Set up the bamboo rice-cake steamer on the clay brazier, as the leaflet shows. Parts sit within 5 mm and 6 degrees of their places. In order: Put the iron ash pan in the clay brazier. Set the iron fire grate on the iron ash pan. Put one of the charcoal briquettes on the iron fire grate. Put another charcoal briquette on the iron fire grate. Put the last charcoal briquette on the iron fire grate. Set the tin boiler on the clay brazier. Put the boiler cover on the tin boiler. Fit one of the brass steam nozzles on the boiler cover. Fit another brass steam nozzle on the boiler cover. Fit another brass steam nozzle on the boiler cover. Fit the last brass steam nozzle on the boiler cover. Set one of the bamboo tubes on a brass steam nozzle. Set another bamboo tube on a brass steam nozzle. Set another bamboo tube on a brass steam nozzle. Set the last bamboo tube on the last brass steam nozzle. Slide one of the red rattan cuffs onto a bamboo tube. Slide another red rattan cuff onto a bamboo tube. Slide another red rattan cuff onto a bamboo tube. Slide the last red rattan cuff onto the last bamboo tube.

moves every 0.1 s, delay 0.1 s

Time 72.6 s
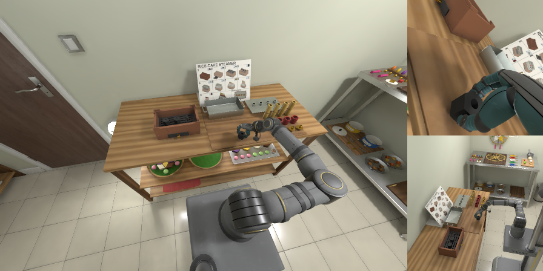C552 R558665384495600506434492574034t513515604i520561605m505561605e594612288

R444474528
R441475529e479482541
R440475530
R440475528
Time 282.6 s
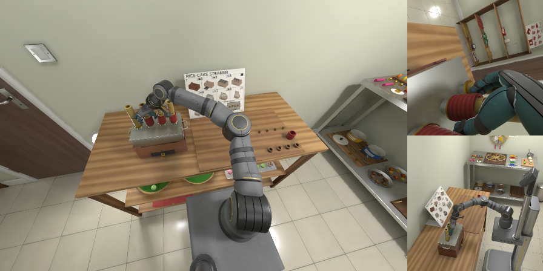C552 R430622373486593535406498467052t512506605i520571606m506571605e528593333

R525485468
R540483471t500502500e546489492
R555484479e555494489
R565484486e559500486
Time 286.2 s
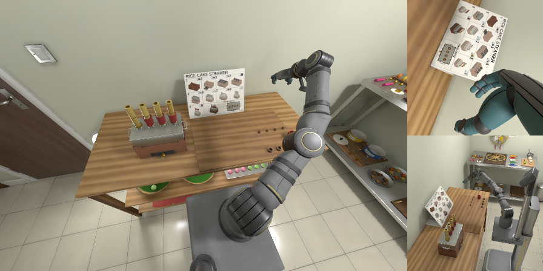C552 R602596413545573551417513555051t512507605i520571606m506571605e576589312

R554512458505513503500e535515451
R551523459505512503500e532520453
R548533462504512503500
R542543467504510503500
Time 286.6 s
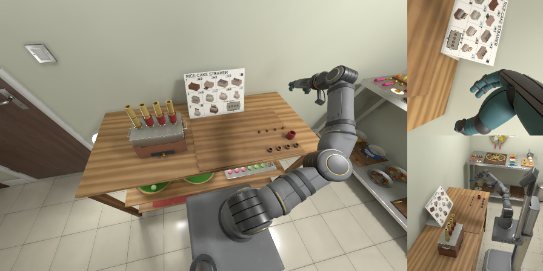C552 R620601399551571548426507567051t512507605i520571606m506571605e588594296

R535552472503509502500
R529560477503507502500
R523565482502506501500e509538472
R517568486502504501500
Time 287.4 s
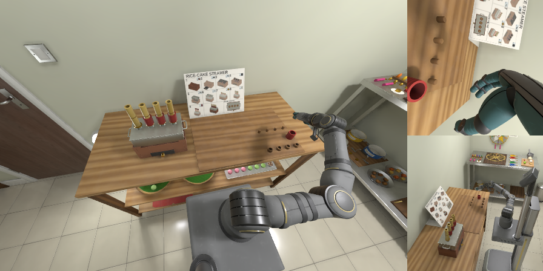C552 R637640386554571545436500577051t512507605i520571606m506571605e596615277

R501551499e496526497
R500535499e497518499
R499520500
hold
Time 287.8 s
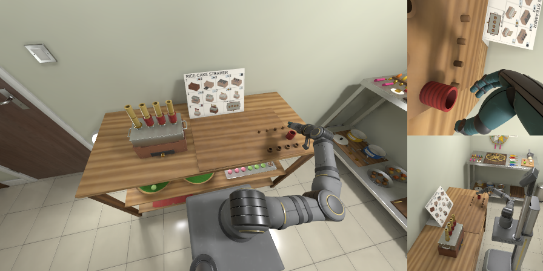C552 R637657385555571545437500577051t512507605i520571606m506571605e595624276

hold
hold
hold
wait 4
R498509501t500498500i500503500m500503500
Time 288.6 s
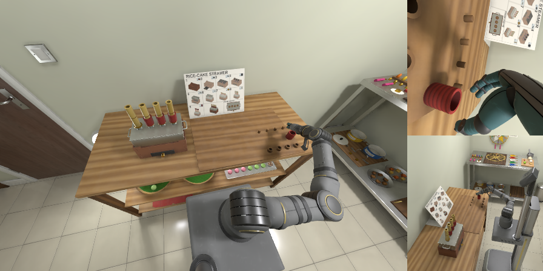C552 R637658385555571545437500577051t512507605i520571606m506571605e595626276

R498518501
R498525501e499504500
R499526500
R500518500
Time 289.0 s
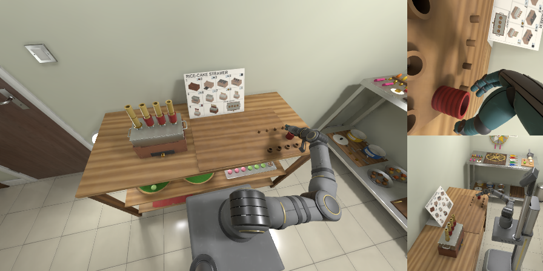C552 R637664386555571545437500577055t512506605i520573606m506573605e595627276

R500510500
hold
hold
hold
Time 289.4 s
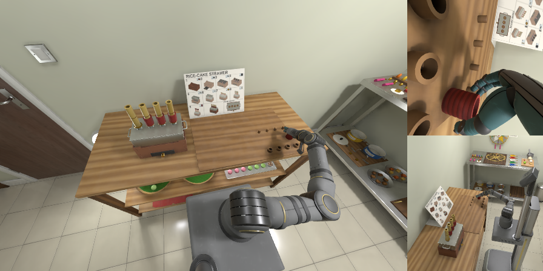C552 R637667386555571545437500577055t512506605i520573606m506573605e594628276

Rt500503500i500499500m500497500
Rt500505500i500497500m500495500
Rm500495500
Rt500504500i500497500m500495500
Rt500504500i500496500m500495500
Rt500504500i500496500m500495500
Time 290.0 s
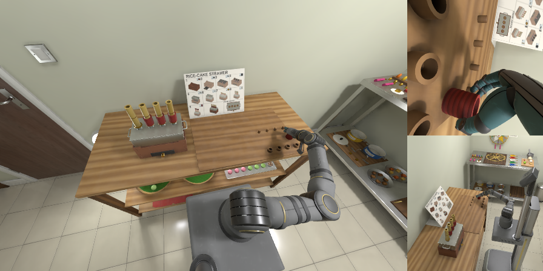C552 R637667386555571545437500577047t513510605i520571606m506568605e594628276

Rt500504500i500496500m500495500
Rt500504500i500495500m500495500
Rt500499500i500494500m500500499
Ri500494500
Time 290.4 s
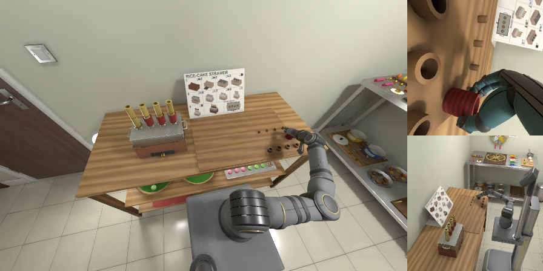C552 R637667386555571545437500577039t513513605i520566606m506564606e594628276

Rt500501500i499498500m500498500
Rt501508499i499498499m500496500
R499498501t501510499i499498499m500495500
R495490503t501508499
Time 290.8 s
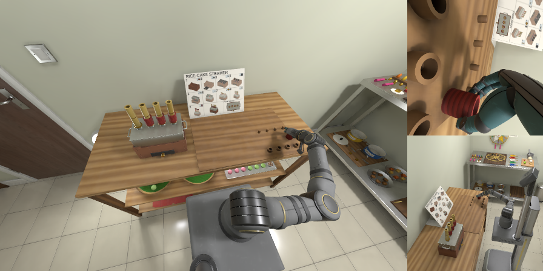C552 R637667386555571545437500577038t513512605i520563606m506563605e594628276

R488480507500498500500t500507499
R474474515501496500500i500496500
R460474524501494500500
R448475530501492500500e501486512
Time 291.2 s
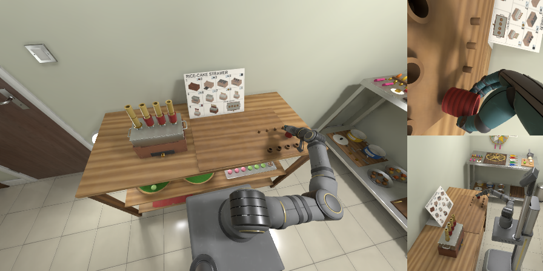C552 R634662387554570546435500576037t513513604i520563605m506563606e595625276

R442476533501491499500t500508499e500487517
R440477535502491499500
R439478535502491499500
R439478535502490499500
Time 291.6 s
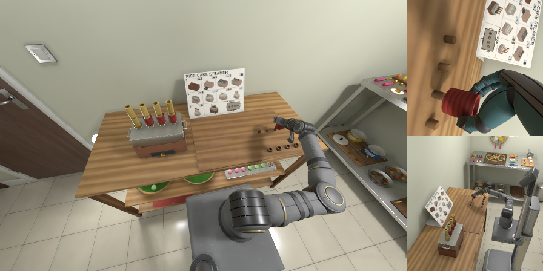C552 R616654398550569552429499570037t513513604i520563606m506562606e595620281

R440478535502490500500e494487529
R440477535502490500500e491489531
R440478535502491500500e489491534
R440477535502491499500e487488535
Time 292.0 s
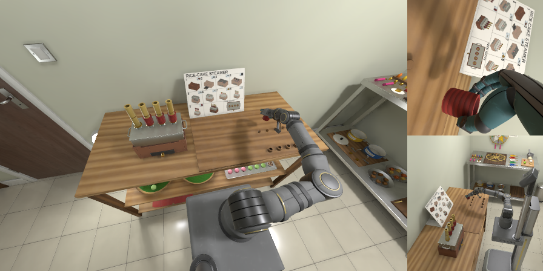C552 R597646410545568558422499562037t513513604i520563606m506563606e594615290

R439478535501491499500e484491536
R439477533502490499500
R438477531502490500500
R437476528502490500500
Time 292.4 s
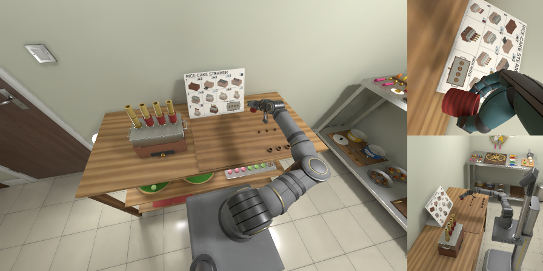C552 R577640421539567563416498553037t513513604i520563606m506563606e589612302

R436476526502490499500
R435475522502490499500e475488530
R435475518502490499500e475490527
R434474514502490499500e474492526
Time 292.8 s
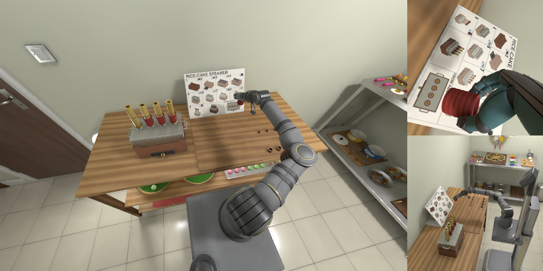C552 R556632430532565569410498543037t513513604i520563606m506563606e581608312

R433474510502489499500m500495498
R432474505502489499500
R432474500502489500500
R433473495502489500500
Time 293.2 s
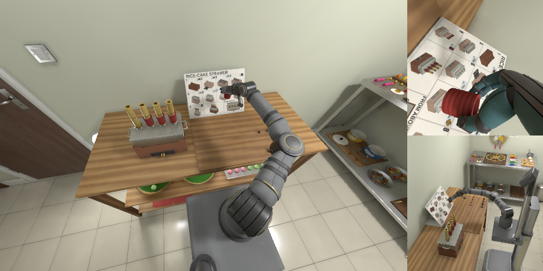C552 R534624435524564573405498532037t513513604i520563606m506562605e573605320

R434474491502489500500e479488512
R434474487502489499500e479488511
R435474483502489499500e480488509
R436475478502489499500e482486507
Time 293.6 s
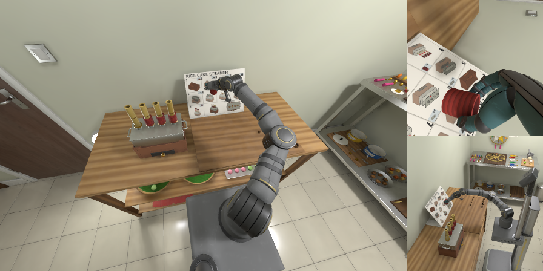C552 R512615433515562577402498521037t513513604i520563606m506562605e566600325

R437475474502490500500e483487506
R438475470502490500500
R440476467501490500500
R442477464501490499500
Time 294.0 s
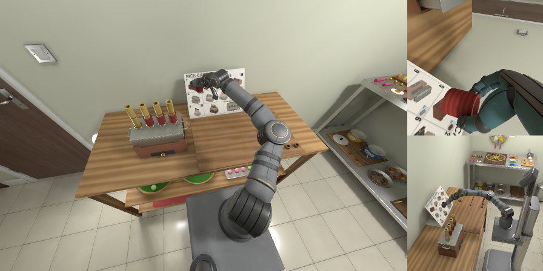C552 R490607425506560580400499509037t513513604i520563606m506562605e560595327

R443477461501490499500e484484501
R445477458502490499500e485484500
R446478457502491500500e484485500
R447478456502491500500e482484500
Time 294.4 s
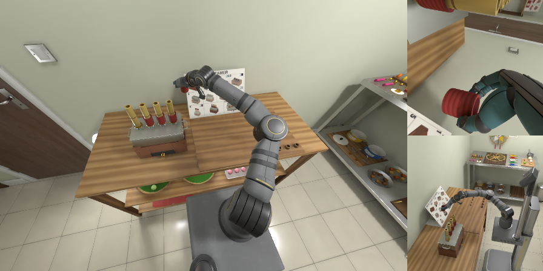C552 R471599413498559581400500498037t513513604i520563606m506562605e555589327

R447478456501491500500e479484500
R447478456501491499500e475484500
R447478456501491499500e473485500
R447478456501491500500e470486500
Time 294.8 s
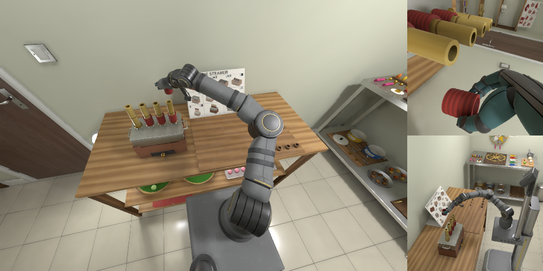C552 R453592399490557581401501488037t513513604i520563606m506562605e548584327

R447478456501490500500e468487499
R446480456502490500500e466488497
R446482456502490500500e463489497
R447489456502491500500e464492496
